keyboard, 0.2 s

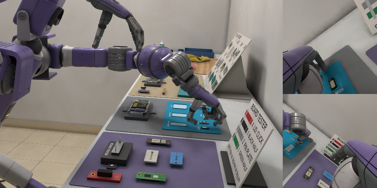R -60 114 927, 0 100 0, 100 0 -6, 96, tips 15 -12 123, 21 106 124, 4 106 125, -13 107 122. L 226 383 1063, 0 100 0, -99 1 13, 32, tips 16 -15 108, 16 -79 108, 7 -44 74, -10 -40 66. Base. Camera 396, 1 26 97, 100 -4 0

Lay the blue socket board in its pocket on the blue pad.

L> a14 r15 w6 k1
